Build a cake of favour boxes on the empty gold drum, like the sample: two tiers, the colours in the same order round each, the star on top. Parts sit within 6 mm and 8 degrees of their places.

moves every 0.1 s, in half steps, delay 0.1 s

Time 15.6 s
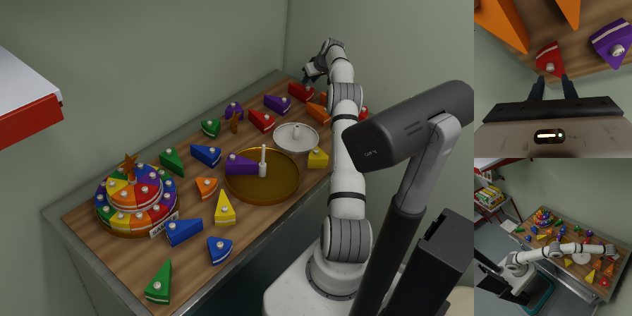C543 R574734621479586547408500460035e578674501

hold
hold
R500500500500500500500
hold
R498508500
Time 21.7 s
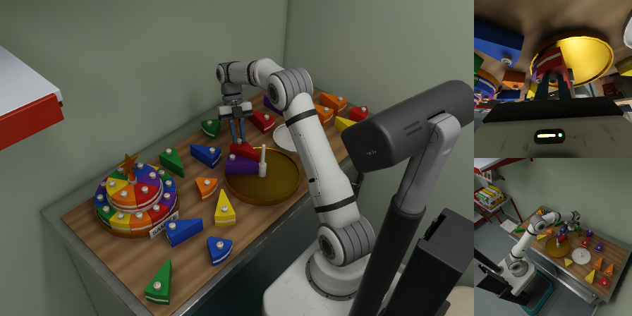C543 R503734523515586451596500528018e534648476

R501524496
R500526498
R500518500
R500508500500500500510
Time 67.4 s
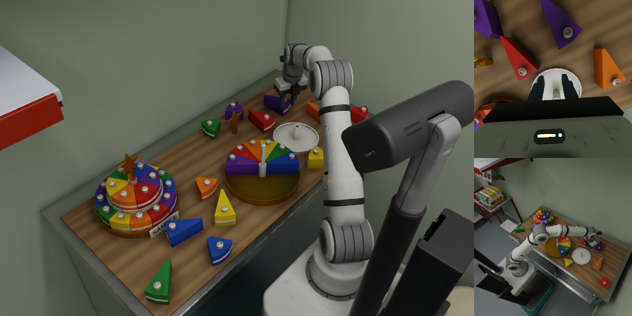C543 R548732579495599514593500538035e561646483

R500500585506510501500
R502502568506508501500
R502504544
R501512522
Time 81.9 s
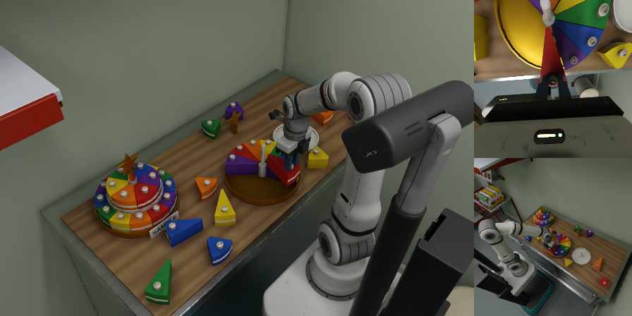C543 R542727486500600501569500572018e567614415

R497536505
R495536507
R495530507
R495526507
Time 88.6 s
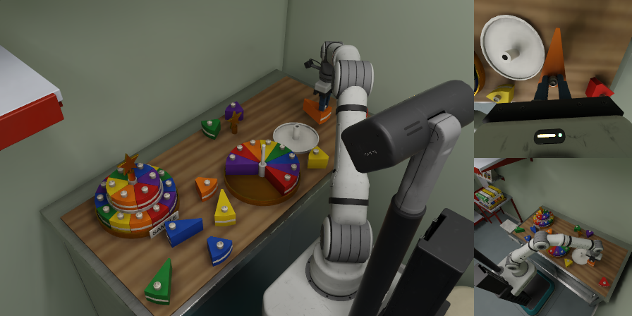C543 R580730569501600502561498579018e574643480

R463440410498512500500
R462438408498512500500
R462438408498512502500
R462440408498512502500
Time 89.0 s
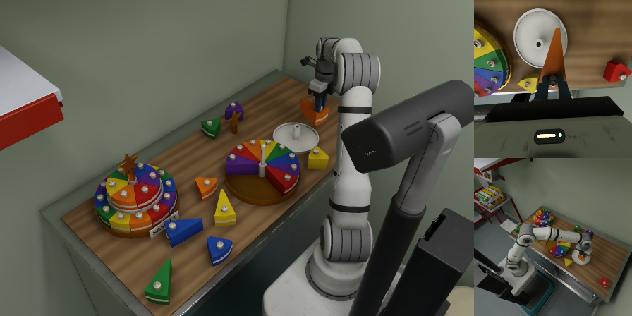C543 R572718550501600501568499573018e570628462

R462446406498512500500
R460456403500514500500
R455468399500514500500
R453482398498514500500
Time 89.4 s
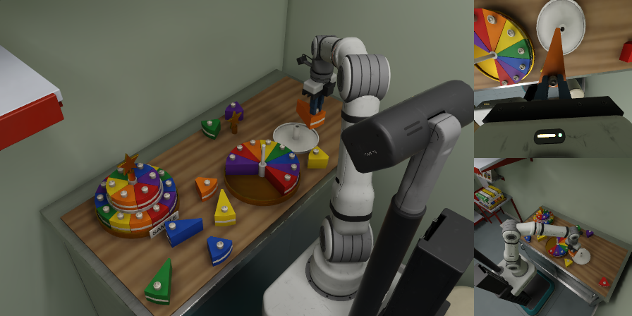C543 R564707530500600502574499567018e568619441

R449492398498514500500
R445498401498514500500
R441498401498514500500
R438500404498514500500
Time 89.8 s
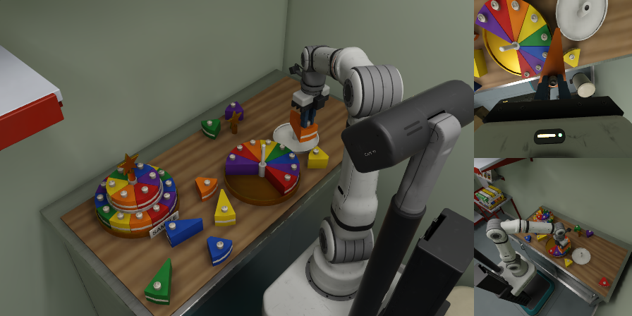C543 R554704509500600501581499559018e567615422

R434502409498514502500
R431510413500514502500
R430522421500514500500
R436540437498512500500
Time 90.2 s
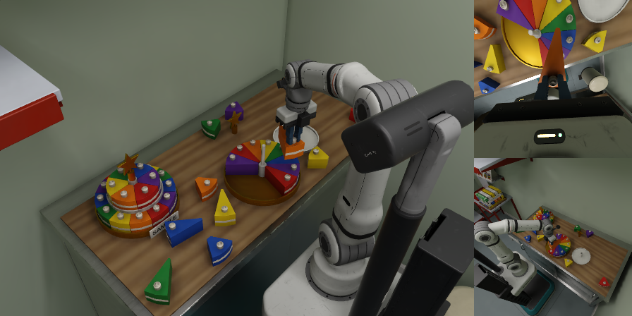C543 R541705490500600501586499550018e569614407

R449554455498508500500
R470564474498504502500
R486564488498502502500
R495554497
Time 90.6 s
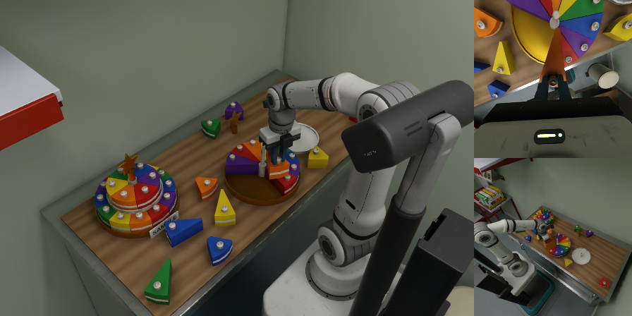C543 R530716479500600501589499545018e570614407

R498540500
R498524502
R500512500
hold
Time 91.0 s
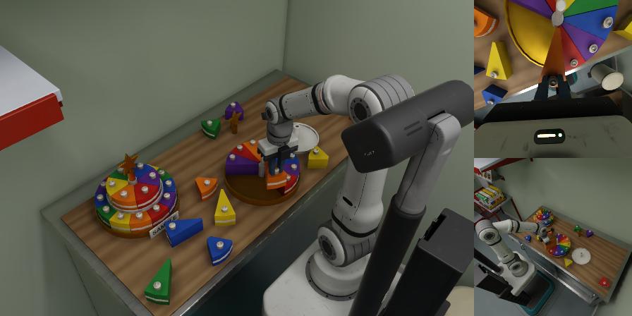C543 R530725479500600500590500545018e567614412

hold
hold
R498508502502500500500
R498518500
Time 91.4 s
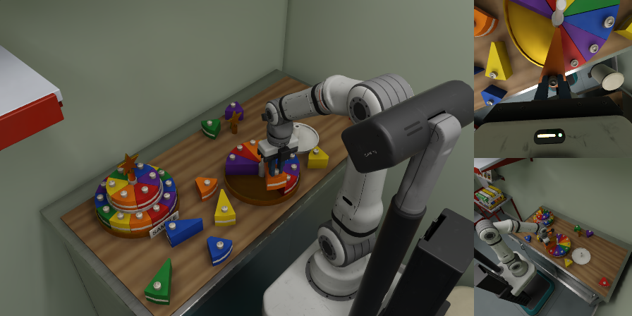C543 R530725479500600500590500545018e567614412

R498528500
R498534502
R499538506
R499536508
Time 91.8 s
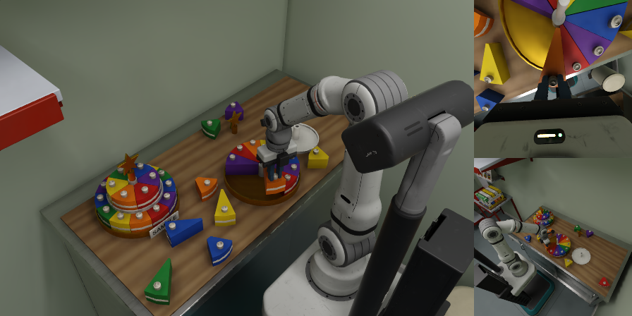C543 R529732479500600501590500545018e565614415

R499530508
R501526506
R501524504
R500524502
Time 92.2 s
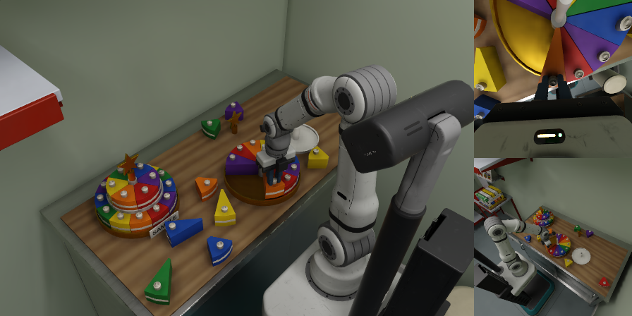C543 R529738481500600501590500545018e562615421

R500518500
R500510500500500500508
hold
hold
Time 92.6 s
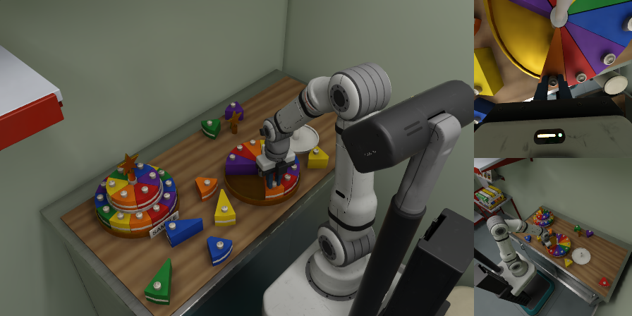C543 R529741481500600501590500545024e560615424

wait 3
R500494500
R500484500
R498470498
R493462495502498500509
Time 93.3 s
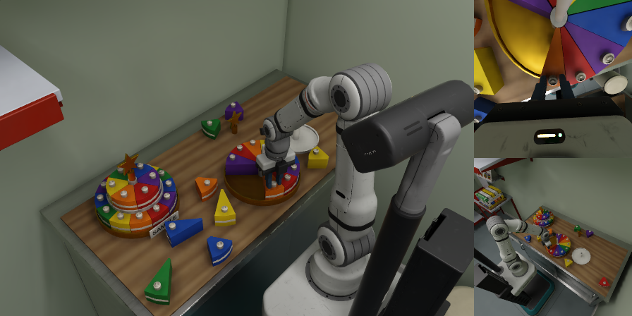C543 R529740481500600501590500545026e561615423

R480470487500492500500
R465482479500486500500
R443494468500478500500
R427498458500472500500
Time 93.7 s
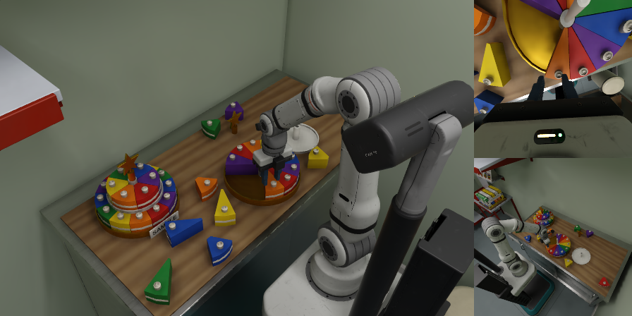C543 R525734478500600501587499549035e563614418

R418500449500468500500
R414500448498466500500
R414500448498466500500
R416500450498466500500
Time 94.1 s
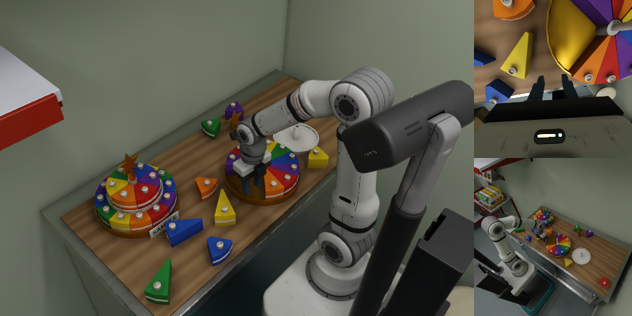C543 R509734469500600502574499567035e559615418

R427502456500470500500
R440500464500476502500
R460504475498486502500
R478506487498492502500
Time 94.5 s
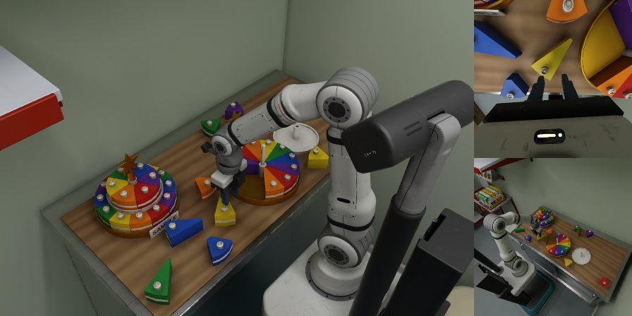C543 R494734459500600502559498581035e553615419

R491508495
R498506498
hold
hold
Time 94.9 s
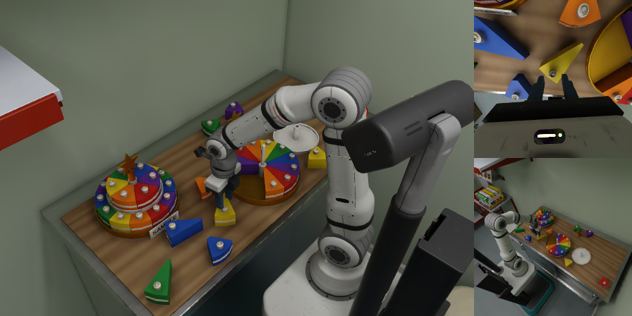C543 R491735457499600501556499583035e551616420

hold
R500512500
R500526500
R500536500
R500536500500500500494
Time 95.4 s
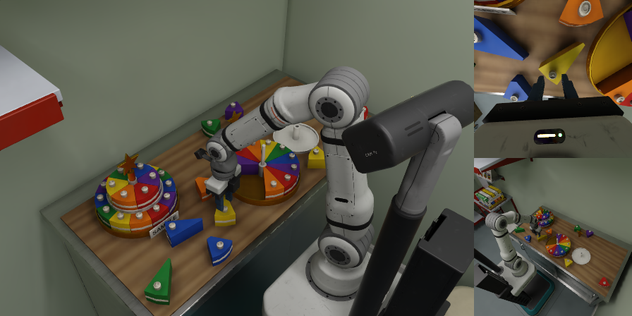C543 R491738457499600501556500583035e549616421

R500526498
R500516500
hold
hold
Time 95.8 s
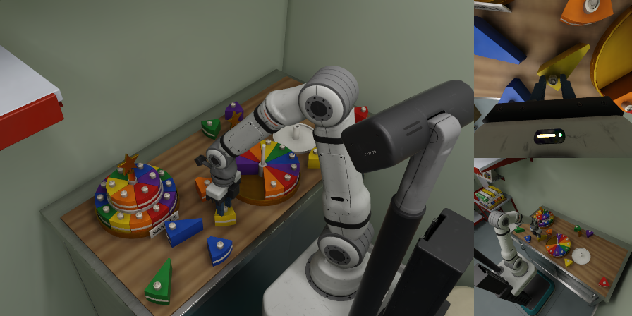C543 R491744457499600501556500583029e545617424

hold
R500500500500500500486
hold
hold
hold
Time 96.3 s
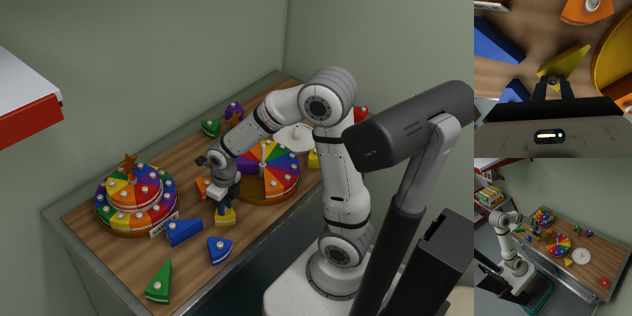C543 R491744457499600501556500583021e545618424

hold
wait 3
R500492500
R502482502
R513460508500504500500
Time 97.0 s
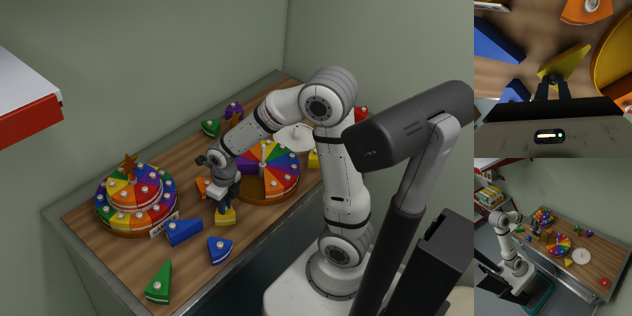C543 R491743458499600501556500583018e546617424

R525438521500510500500
R544424536500518500500
R558426548500524500500
R569440559500528500500
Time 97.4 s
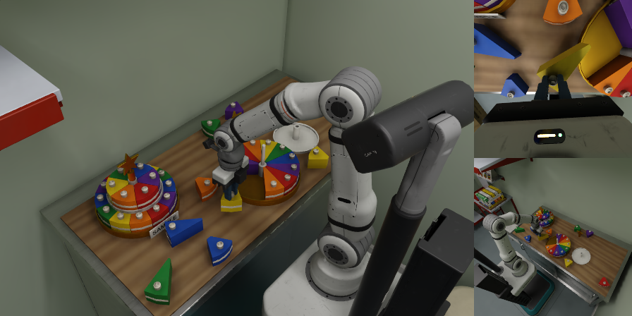C543 R497730463499600501563500578018e555615419

R574456564500530498500
R569476559500528498500
R556490549500524498500
R537498531502514500500
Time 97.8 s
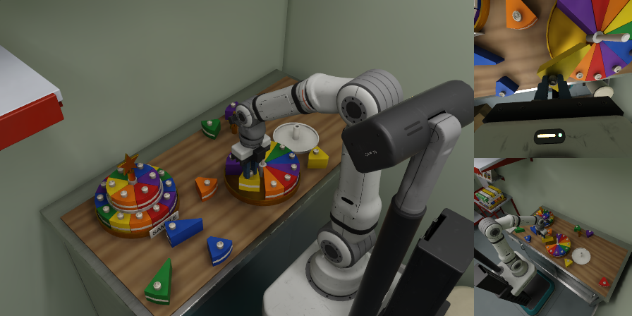C543 R512722475499600500577500564018e563614415

R518502516502508500500
R507510505
R502518502
R500516502
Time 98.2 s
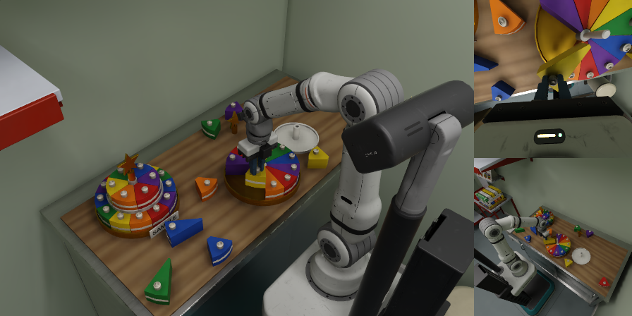C543 R515723478499600501581500559018e563614416

R500510500
hold
hold
hold
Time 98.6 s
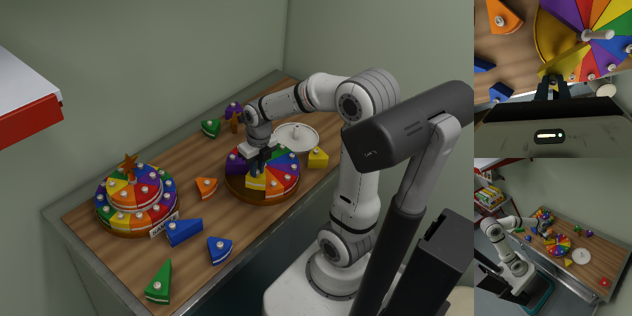C543 R515725478500600501581500559018e562614417

R498508500
R496518501
R498530502
R501534504
R503536506
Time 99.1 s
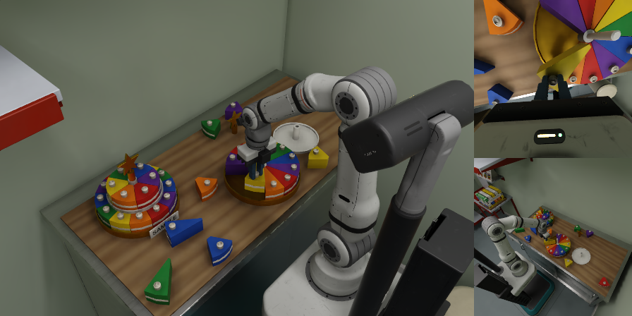C543 R515729478500600501581500559018e561615419

R503534508
R503530508
R503526506
R502526502
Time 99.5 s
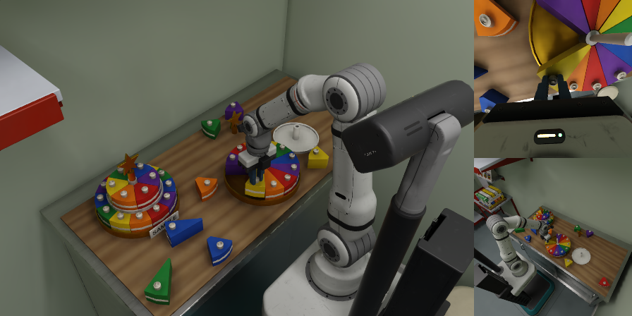C543 R515736480500600501581500559018e557615424

R502526500
R500518500
R500508500500500500508
hold
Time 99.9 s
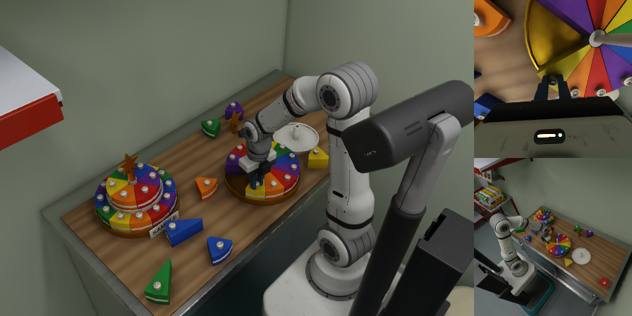C543 R516741480500600501581500559018e555616427

hold
hold
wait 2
R500492500
R500482500
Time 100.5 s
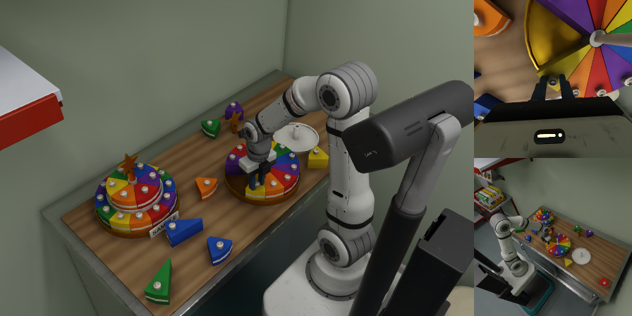C543 R516741480500600501581500559026e555616428

R497468496500498500500
R493462491500498500509
R480470475500496500500
R466486459500492500500
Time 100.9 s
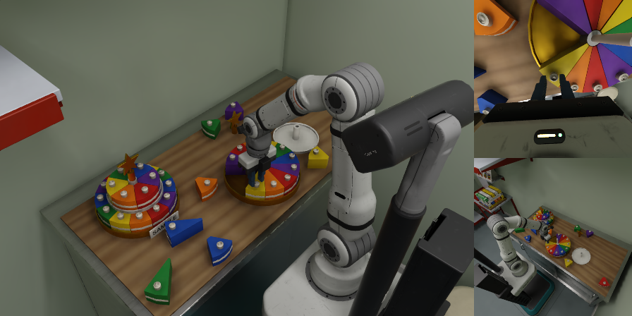C543 R515736479500600501580500560028e557615424

R452496436500488498500
R440498424500486500500
R435500414500486500500
R433500413498484500500
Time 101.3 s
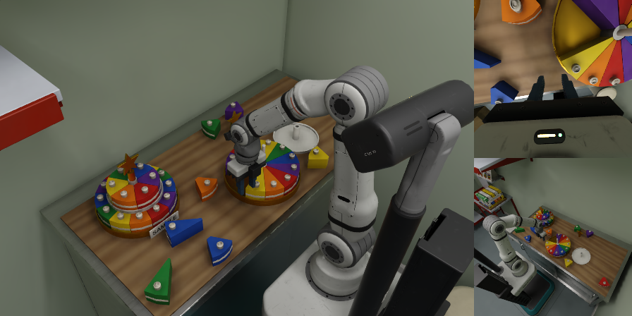C543 R506734467500600501575499566035e558615419

R433502413498484500500
R433500413498484500500
R432500411500484500500
R430500411500484502500
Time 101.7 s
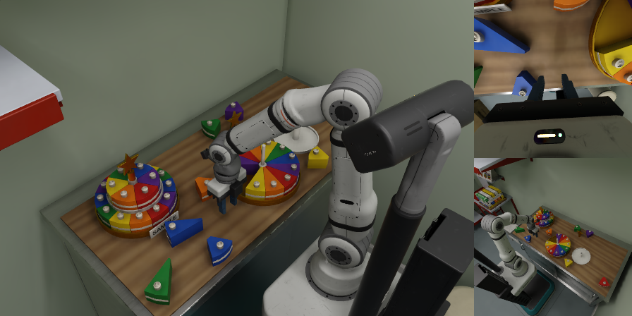C543 R492734449501600501567499574035e555615416

R430500411498484502500
R431500413498484500500
R431500413498484500500
R430502411498484500500
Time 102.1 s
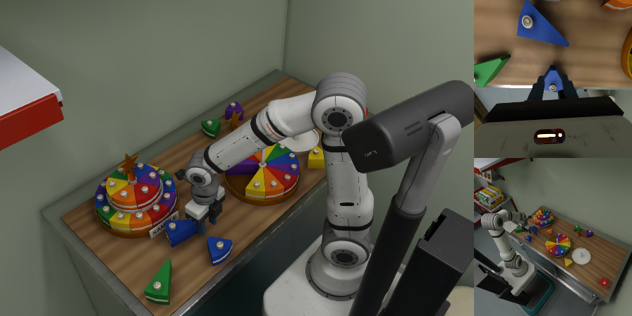C543 R478734431500600502558499581035e548616414

R430502411498486500500
R431500413498486500500
R431500413498484500500
R433500415498484502500
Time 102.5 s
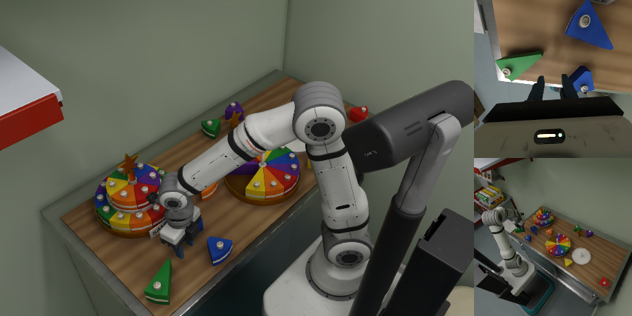C543 R464734412501600501549499587035e537619410

R440500424500486502500
R450502436500488500500
R466504459498492500500
R480508477498496500500
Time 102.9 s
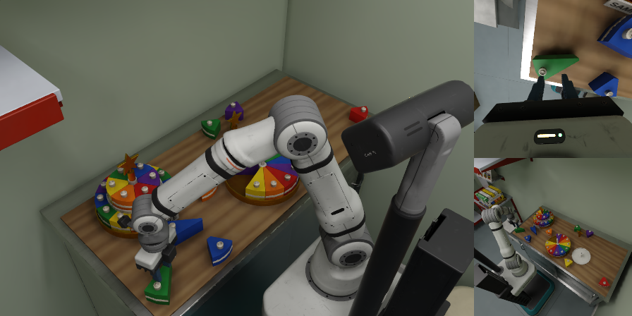C543 R452734396500600502540498592035e527623405

R493506493
R500506498
hold
hold
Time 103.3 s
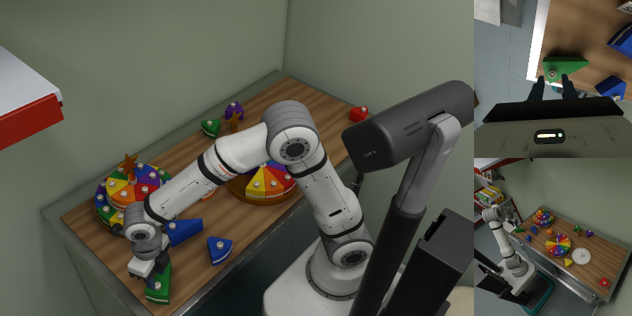C543 R449735393500600501539499592035e525624403

hold
R500512500
R500526500
R498536498
